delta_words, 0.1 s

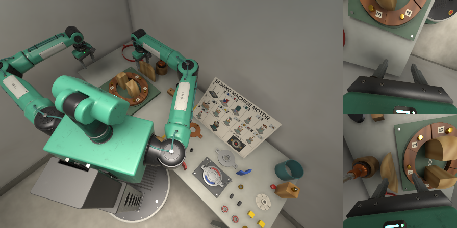R -153 854 830, 0 100 -1, -67 -1 -74, 68. L -497 842 812, 0 100 0, -57 0 -82, 65. Base. Camera 1015, 4 88 47, 100 -4 0

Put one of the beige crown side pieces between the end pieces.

R right 17 down 14 away 40 ccw 1 L right 0 B500500500
